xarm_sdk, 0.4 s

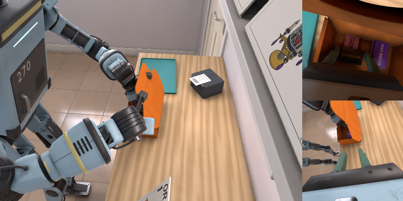R 519 -185 192, 1 65 -76, 100 -1 1, 36. L 516 81 30, 51 -2 -86, -3 -100 0, 75. Base. Camera 613 -734 811, -7 74 -67, 99 10 0
right.set_servo_cartesian([519.5, -185.0, 192.4, 179.2, -40.8, 90.2])
right.set_gripper_position(277)
left.set_servo_cartesian([516.1, 81.2, 29.8, 179.8, -30.4, -1.3])
left.set_gripper_position(581)
base.move(0.0, 0.0, 0.0)

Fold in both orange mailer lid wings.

right.set_servo_cartesian([519.4, -184.7, 192.3, 179.2, -40.8, 90.2])
left.set_servo_cartesian([487.8, 83.6, 78.8, 179.8, -30.3, -1.9])
base.move(-0.1, 0.1, 0.0)
